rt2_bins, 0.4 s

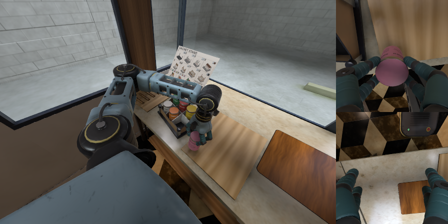R 343 -329 333, 0 0 -100, 0 100 0, 112, tips 19 -66 131, 19 66 131, -19 66 131, -19 -66 131. L 366 222 122, 0 0 -100, -4 -100 0, 37, tips 19 27 130, 19 -27 130, -19 -28 131, -19 28 130. Base. Head 55 45. Camera 99 66 561, 40 58 -71, 82 -57 0

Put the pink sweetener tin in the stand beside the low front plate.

0 128 128 128 128 128 128 0 128 128 128 128 128 128 128 128 128 128 128 128 142 201 167 128 129 123 203 128 128 128 128 128 128 128 128 128 128 128 128 128 128 128 128 128
